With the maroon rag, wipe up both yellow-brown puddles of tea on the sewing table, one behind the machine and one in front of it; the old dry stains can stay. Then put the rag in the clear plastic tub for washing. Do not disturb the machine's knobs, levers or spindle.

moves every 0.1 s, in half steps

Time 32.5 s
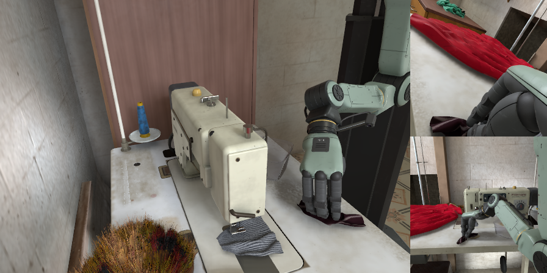C526 R561606368508596474453480414000t518545649i527560650m505560650r484558646e637568459

R498508500500500500500t502509497i500494498
R500504500t502511497
Rt502512496i499492497
Rt502513496m501497499
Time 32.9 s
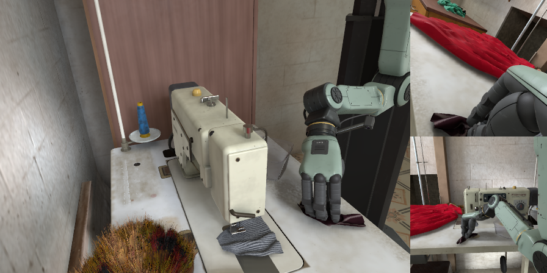C526 R561607368507596473454480414000t518545649i528560650m505560650r484558646e637568459

R502502500t503515496i498491497
R507502507502498498500t503516495
R512502512505494497500i499490496m500496498
R515502509
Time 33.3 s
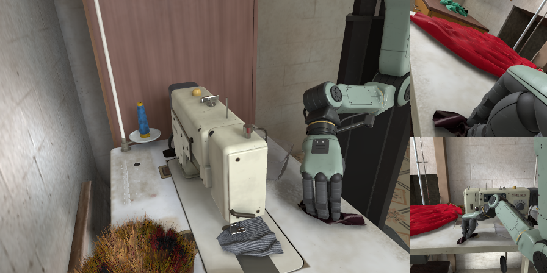C526 R562606370509596475455482413000t518545649i527559650m505561650r484558646e638568459

R514502502502496498500
R509502493
R503502484498502500500
R495502479496504501500
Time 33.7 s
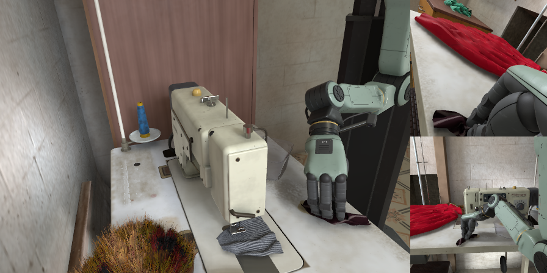C526 R564607369509596475456482412000t518544650i528559650m505560649r484558646e638568460

R488504478493504503500
R483504483493506503500
R481504491495506503500
R484504499
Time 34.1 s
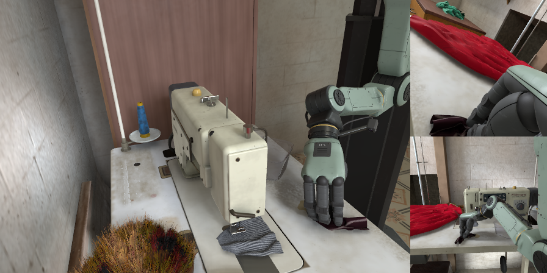C526 R561606365506596471453477415000t518544650i528559650m505560649r484558646e637568459

R488504510
R495504519
R502504525504498499500
R510504526507496497500
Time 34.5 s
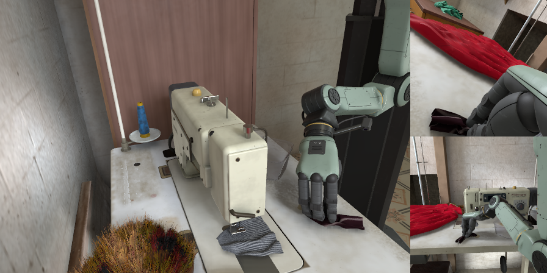C526 R559606369506596472453478414000t518544649i528559650m505560649r484558646e638568459

R515504521507494495500
R516502513
R514502502502496498500
R510502491
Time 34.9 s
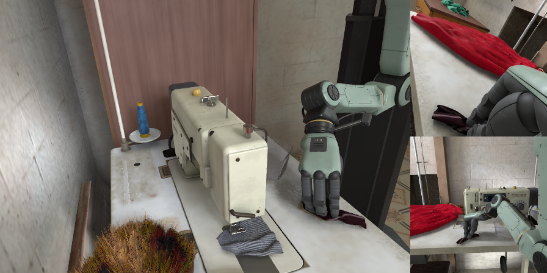C526 R562607372509596475456481412000t518544650i528559650m505560649r484558646e639568459

R503502482498502500500
R494504477496504501500
R486504475495504503500
R481504481495506503500
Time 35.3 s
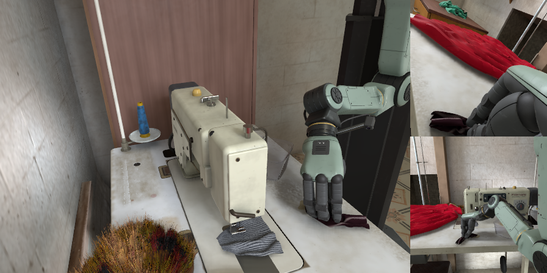C526 R561606367507596472454479414000t518544650i528559650m505560649r484558646e637568459

R480504488493506503500
R482504499
R488504510498502500500
R496504522500502500500
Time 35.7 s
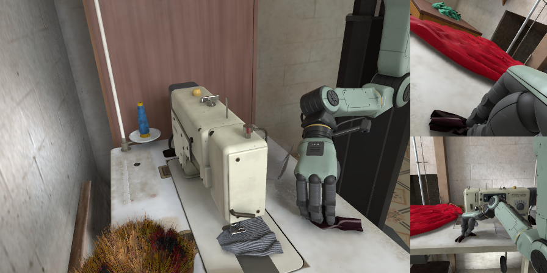C526 R557606367506595469452475416000t518544649i528559650m505560649r484558646e636568458

R501500529
R500486526504498503500
R494472525505498507500
R481470539506498511500t502516495i499492497
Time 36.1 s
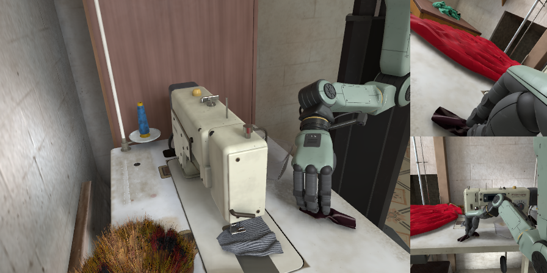C526 R557603373503596471453476415000t518544650i528559650m505560649r484558646e639568459

R473480554510498512500t502512496i499495498m500498499
R470502558512498512500t502511497
R471522554512498512500t502512496
R479530541510498510500t503514496i499494498
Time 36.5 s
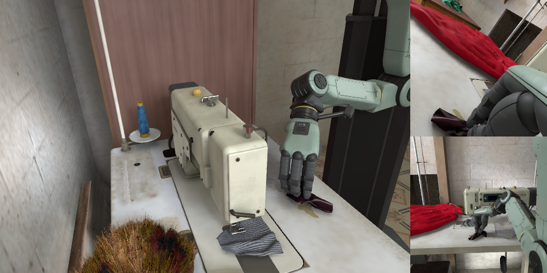C526 R550603385494597478457478413000t518544649i528559650m505560649r484558646e641568457

R488528524507498505500t503515496i499493498
R496516510t503514496i499494498
R500506502t502509497i500495498m501499499
R500506500502500500500t502510497i499493497m501498499
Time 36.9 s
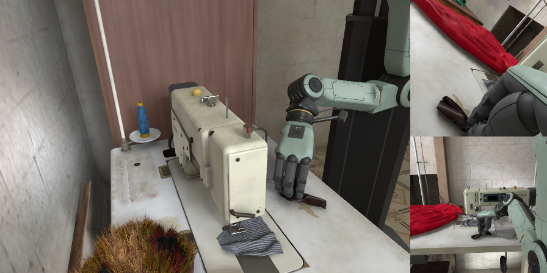C526 R548606388492598481458479412000t518545649i527560650m505561650r484558646e642568456

Rt503512497m500497499
Rt503514496i499493497m500497499
Rt503515496
Rt503516495i500491497m501496498
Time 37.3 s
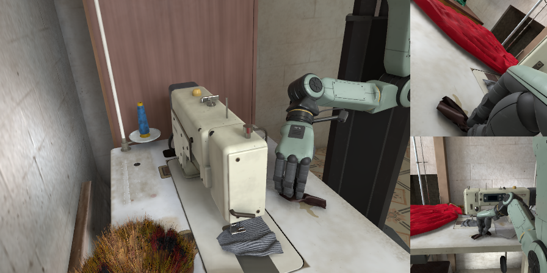C526 R548606388492598481458480411000t518545649i527559650m505560650r484558646e641568456

R501506496t503517495
R500506490498502502500
R497506481
R494506473495504503500
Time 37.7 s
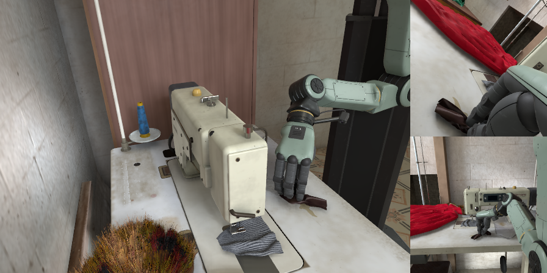C526 R548606386491598481458479412000t518545649i528560650m506560650r484558646e641568457

R491506468493504503500
R491506468491504503500
R489506468491504505500
R491506468493504505500
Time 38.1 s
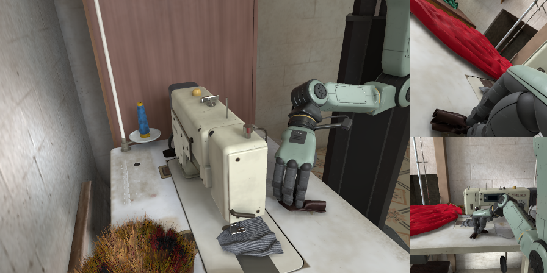C526 R545606380487596476456473415000t518545649i528560650m506561650r484558646e640568457

R493506470493504503500
R496506475
R500506486498500500500
R508506499500498498500
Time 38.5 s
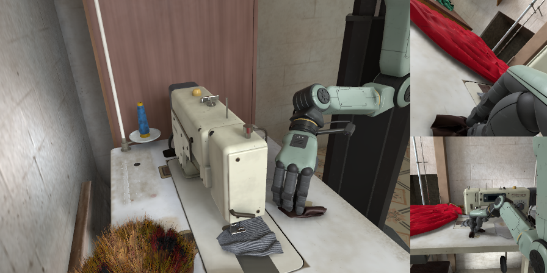C526 R544606375486595474455470416000t518545649i528560650m506561650r484558646e638568457

R515506509505496497500
R519506517507494497500
R520506524509494495500
R522506526509494493500
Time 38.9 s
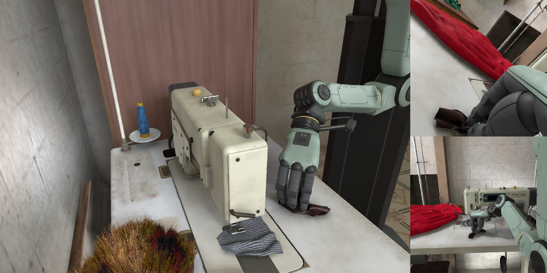C526 R548606379488597478457475413000t518546649i529560650m506561650r484558646e640568458

R522506524511492494500
R522506524511490494500
R519506521509492493500
R515506517509494493500
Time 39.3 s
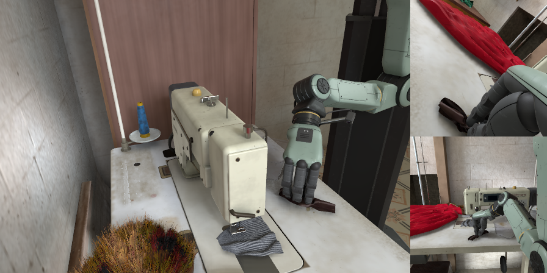C526 R552607384493599484462483409000t518546649i529560650m506561650r484558646e641568457

R511506504
R506504491500500498500
R499504482498504502500
R494504475495506503500
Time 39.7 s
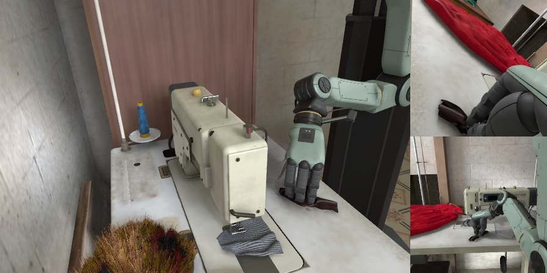C526 R553607383494599486462485409000t518545649i529560650m506561650r484558646e640568458

R491504468491506503500
R488504465489508504500
R488504465491508505500
R492504466491506503500
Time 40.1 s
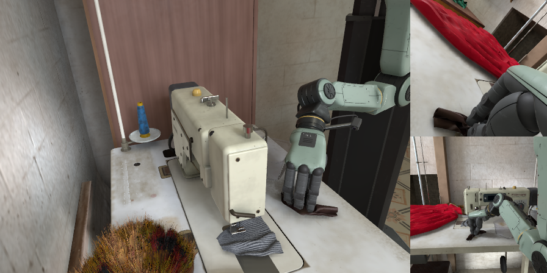C526 R551606377490598480458478412000t518545649i529560650m506561650r484558646e639568458

R493504468493504503500
R494506475495502503500
R500506486
R508506501502500498500
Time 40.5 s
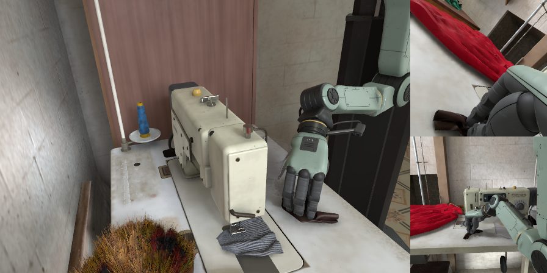C526 R549606372488597478457475414000t518545649i529560650m506561650r484558646e637568458

R516506511505498497500
R521506520507496495500
R522506526511494494500
R522506528514492492500
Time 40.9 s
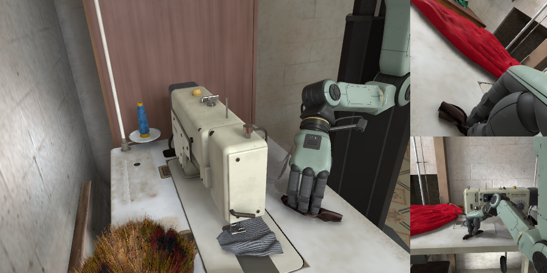C526 R553607376491598483458481411000t518546649i529560650m506561650r484558646e639568459

R522506526514492492500
R522506524514492492500
R521506522513494494500
R519504519511496494500
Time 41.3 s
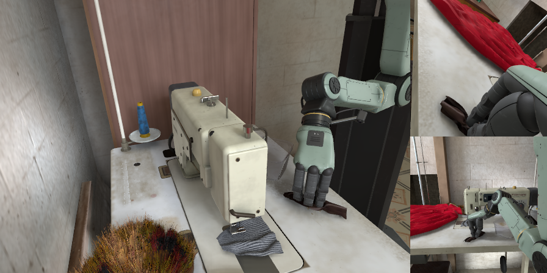C526 R558607381496600492463491408000t518546649i529560650m506561650r484558646e639568459

R509488516
R494462511500500500500
R472442511495504503500t502514496i498491497m500496499
R454438519495506505500t502510497i498494498m500497499
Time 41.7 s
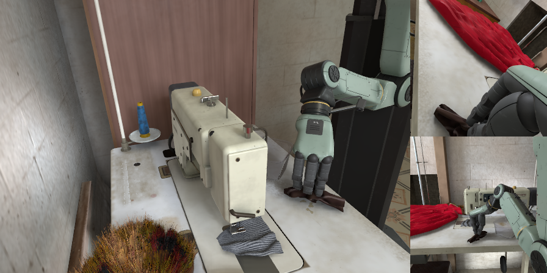C526 R556599385497600492462492408000t518546649i528560650m506561650r484558646e638568457

R443440525495506505500t502508497m500498499
R439444526497506506500t502510497m500497499
R443454523497506506500t503511496i499492497
R452464520497504506500t503510497i500493498
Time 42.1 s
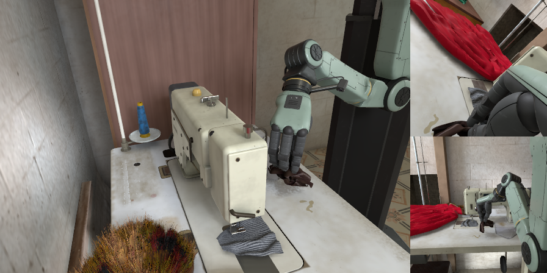C526 R543587390492599489459487410000t517545649i527560650m505561650r484558646e630569452

R469476513t503509498i500494498m500498499
R489490504
hold
hold
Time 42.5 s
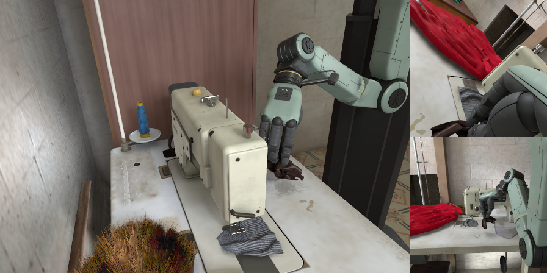C526 R539584392490599489458486410000t518545649i528560650m505561650r484558646e626570451

hold
hold
hold
hold
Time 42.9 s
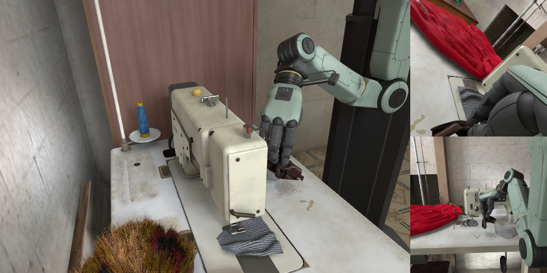C526 R539584392490599489458486410000t518545649i528560650m505561650r484558646e626570451

hold
hold
hold
R517518495
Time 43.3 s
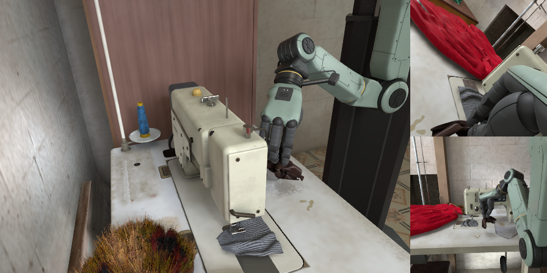C526 R539584392490599489458486410000t518545649i528560650m505561650r484558646e626570451

R539540488503500496500
R556552483503498494500
R562558482503496494500
R555562485503498494500
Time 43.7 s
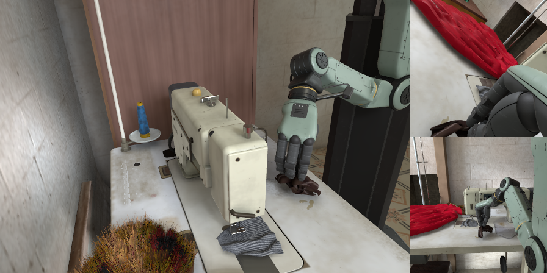C526 R550595388494599491459489409000t518545649i528560650m505561650r484558646e636569455

R540560489503498494500
R517552495503500494500t502511497i499493498
R500540498503502496500t502509498
R493522493i499494498
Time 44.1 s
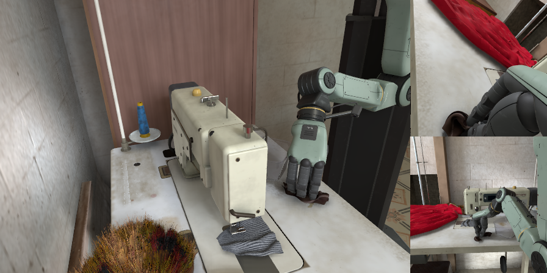C526 R555606387498600493459493409000t518546649i528561650m505561650r484558646e640568458

R492508486498504502500
R492506486497504504500t502510497i499493498
R492504485495504503500t503512496i499492497m500497499
R491504484496504501500t503513496
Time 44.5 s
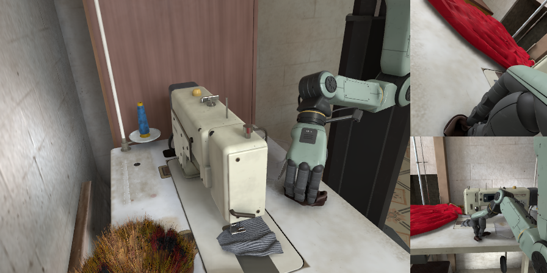C526 R554607384496600491456490411000t518545649i528561650m505561650r484558646e639568458

R491504484495504503500t503514495i499491496m501496498
R491504484493504503500t503515495i499490496
R492504485494504501500t503516495
R491504484496502501500
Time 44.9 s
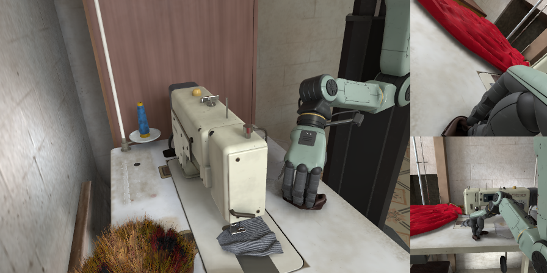C526 R552607381494599488454486412000t518546649i528561650m505561650r484558646e639568458

R491504482497502504500
R491504482497502504500
R491504484496500501500
R491504484496500501500
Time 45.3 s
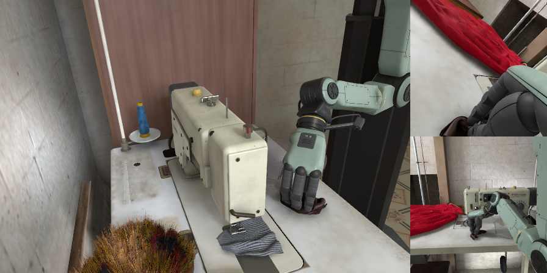C526 R550607377492599486453484413000t518546649i528561650m505561650r484558646e637568458

R491504482
R493504483498500502500
R491504482496500501500
R491504482496500501500
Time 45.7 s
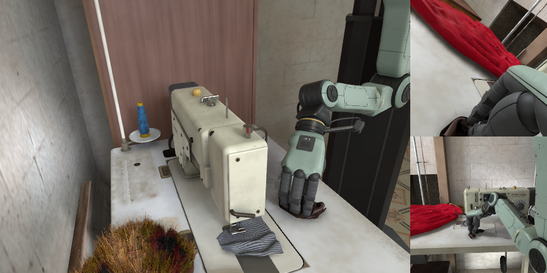C526 R548607374491598484453481414000t518546649i528561650m505561650r484558646e635569457

R492504486
R495506503
R498506522
R499506532502500500500
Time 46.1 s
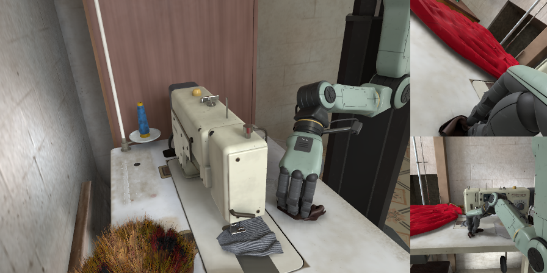C526 R547607374491598483453480414000t518546649i528561650m505561650r484558646e635569457

R501506533502502498500
R501506533502502498500
R501506533504500499500
R504506527
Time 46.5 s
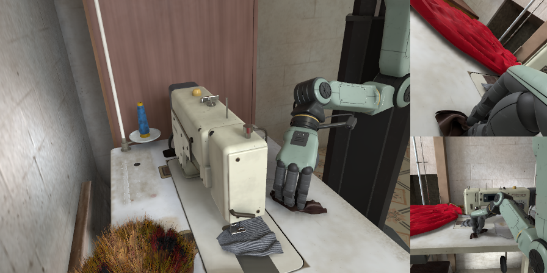C526 R547607381491598484452482414000t518546649i528561650m505561650r484558646e638568457

R507506519504500499500
R509506516505498497500
R509506516
R508506515505498497500
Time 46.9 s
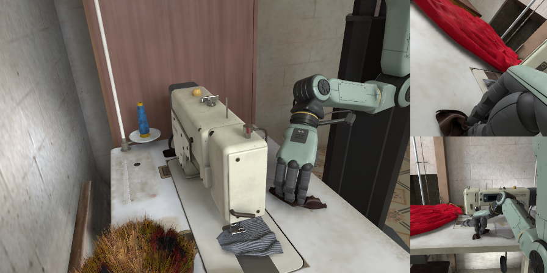C526 R548607385492599486453484413000t518546649i528561650m505562650r484558646e640568457

R509506516505498497500
R509506516505498497500
R509506516505496497500
R508506515505496497500
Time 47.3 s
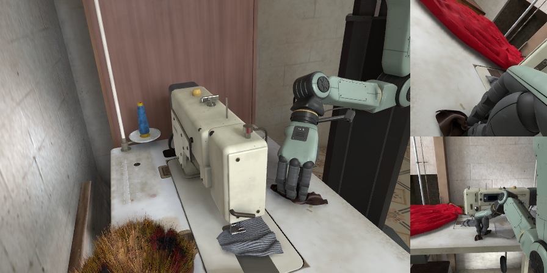C526 R550607388494599489454487412000t518546649i528561650m505561650r484558646e640568457

R509506516505496497500
R509506516505496497500
R508502515504496499500
R502482511502498500500
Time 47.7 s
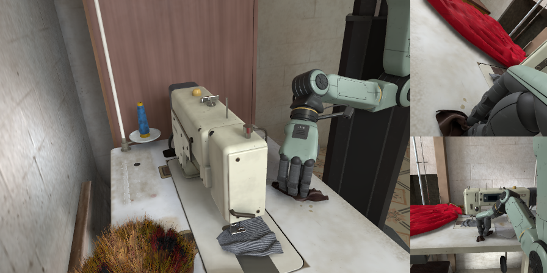C526 R552607391496600491457490410000t518546649i528561650m505561650r484558646e641568457

R495458505498500502500
R481442503495500503500t503513496i499491497
R469436501495502505500t502509498i499493498m500497499
R459436501495502507500t502508498
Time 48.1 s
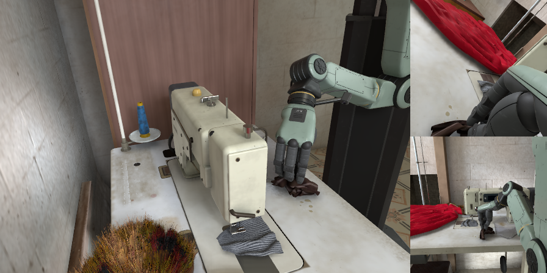C526 R548595391493599488457486411000t518545649i528560650m505561650r484558646e638568455

R457442503497502506500
R463454504497502506500
R471466501
R484482501498500502500
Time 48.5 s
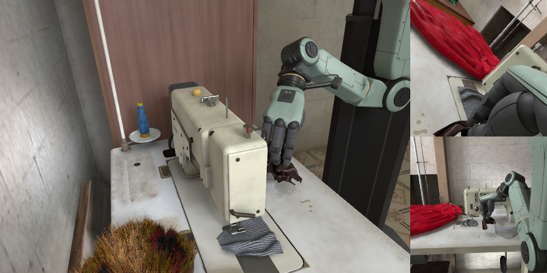C526 R539585392489598486456482412000t517545650i527560650m505561650r484558646e629569452

hold
hold
hold
hold
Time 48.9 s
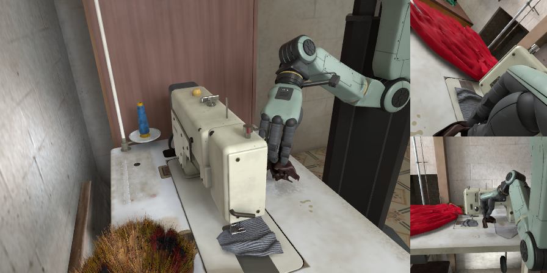C526 R539584392488598485456482412000t517545650i527560650m505561650r484558646e629569451

hold
hold
hold
hold
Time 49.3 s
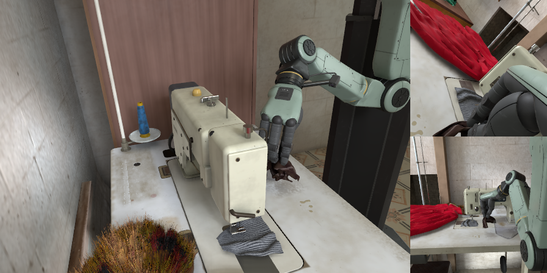C526 R539584392488598485456482412000t517545650i527560650m505561650r484558646e629569451

hold
hold
hold
hold
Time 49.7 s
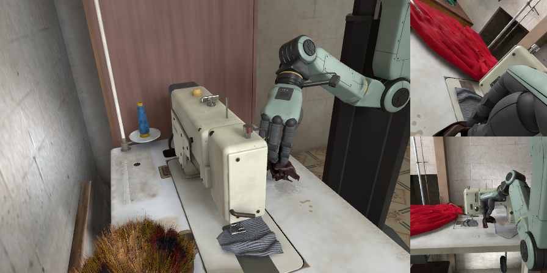C526 R539584392488598485456482412000t517545650i527560650m505561650r484558646e629569451

hold
hold
hold
hold
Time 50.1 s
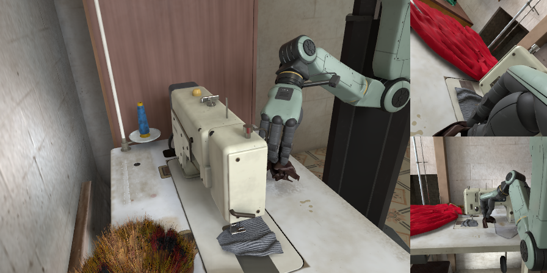C526 R539584392488598485456482412000t517545650i527560650m505561650r484558646e629569451

R515510484504502503500
R529522470507502505500
R538532470509500508500t503510497
R539542474509500508500
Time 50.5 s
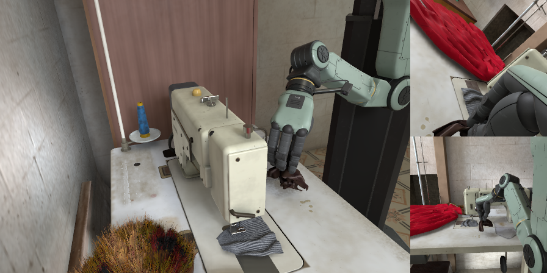C526 R544588387485598490456484411000t517545650i527560650m505561650r484558646e634569455

R530550481507500505500
R518550487507500505500
R504546489505500505500t503511497i500494498
R494544489503500505500t503510497
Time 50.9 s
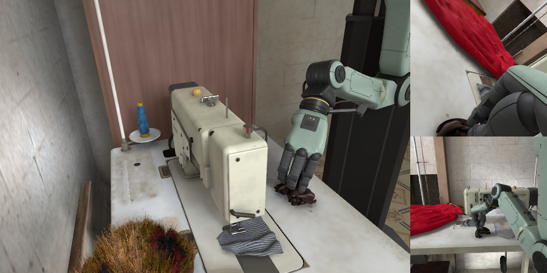C526 R548599384481598496457488411000t518545649i527560650m505561650r484558646e639568459

R487542492503500505500
R487538494503500505500t502511497
R490522496t503513496i499493497m500497498
Rt502509498i499495498m500498499
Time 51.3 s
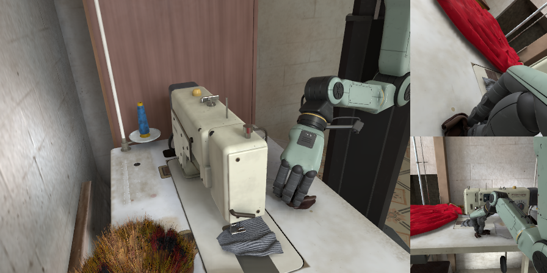C526 R545607383478598498457489411000t518545649i528560650m505561650r484558646e638568459

Rt502510497i499494498
Rt502511497i499493498m500497499
R502502498t503513496i499491497
R509504483t503514496i499491497m501496498
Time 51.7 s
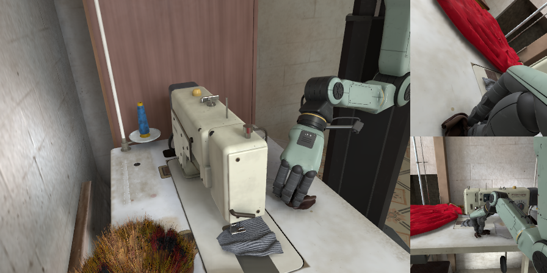C526 R545607382478598498457489411000t518545649i528560650m505561650r484558646e638568459

R514504466498500502500t503515495i499490496
R515504462t503516495m501496498
R512504467
R506504479498500500500i498490496
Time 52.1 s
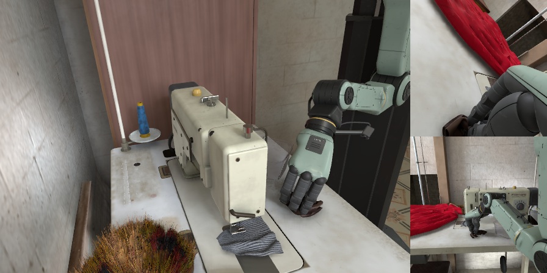C526 R548607375477597498457487411000t518546649i529560650m505561650r484558646e635568460

R498504489
R491504503
R485504516
R483504530500502500500
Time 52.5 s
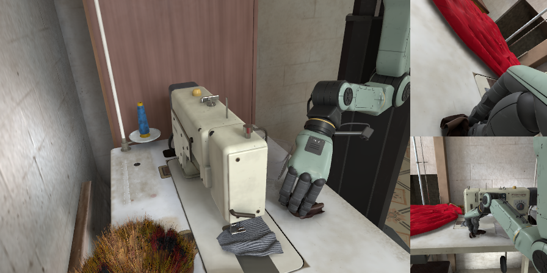C526 R546607375477597497457487411000t518546649i528561650m505561650r484558646e635569459

R485504538
R489504539502502498500
R494504535
R499502528504502499500
